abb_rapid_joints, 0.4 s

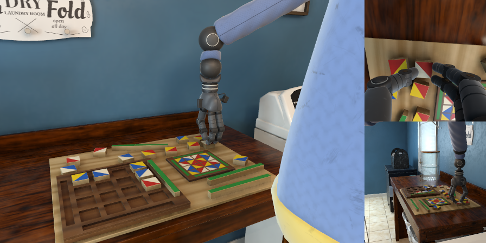R joints 97 49 -125 99 -60 1 -27, 741 -397 949, -1 0 -100, -97 25 1, 28, tips 0 -26 176, 15 24 178, -15 24 178. Torso joints 888. Base. Camera 76 325 1310, 72 -63 -29, -66 -75 1
MoveAbsJ [97.4,49.1,-125.0,98.5,-60.5,0.6,-27.3], vmax, fine, tool0;
g_MoveTo 27.6;
Set_thumb [0.0,-25.9,176.2];
Set_index [15.2,24.0,177.6];
Set_middle [-15.2,24.3,177.9];
Set_torso [888.4];
Set_base [0.0,0.0,0.0];

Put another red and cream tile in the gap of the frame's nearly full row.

MoveAbsJ [97.0,49.2,-125.0,98.3,-60.1,0.4,-27.5], vmax, fine, tool0;
g_MoveTo 25.2;
Set_thumb [0.0,-23.9,176.4];
Set_index [15.2,21.9,177.7];
Set_middle [-15.2,21.8,177.9];
Set_base [0.0,0.1,0.0];
